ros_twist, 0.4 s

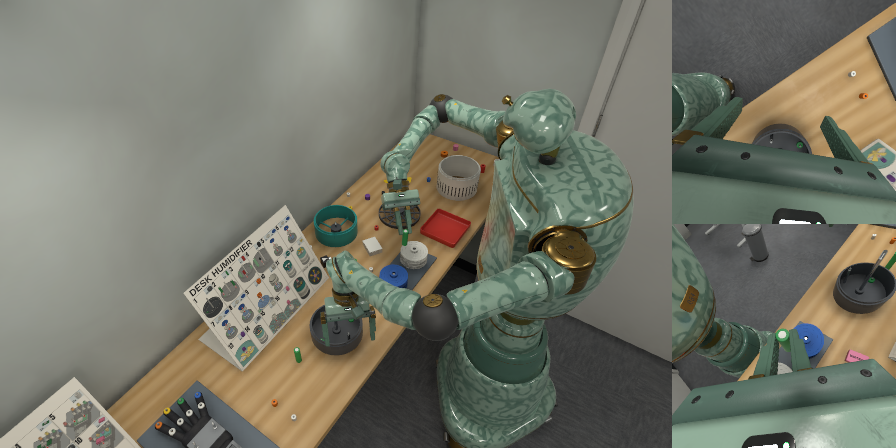R 367 -108 210, -14 75 -65, 98 20 2, 16. L 526 247 163, -5 34 -94, 98 17 1, 110. Base. Camera 459 937 1251, 8 -72 -69, -100 -6 -6

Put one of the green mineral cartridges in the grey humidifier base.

right_twist: {linear: {x: 0.000, y: 0.000, z: 0.000}, angular: {x: 0.00, y: 0.00, z: 0.00}}
right_gripper: {position: 0.000}
left_twist: {linear: {x: 0.000, y: -0.001, z: 0.000}, angular: {x: 0.00, y: 0.00, z: 0.00}}
left_gripper: {position: 0.110}
cmd_vel: {linear: {x: 0.114, y: 0.158}, angular: {z: -0.337}}
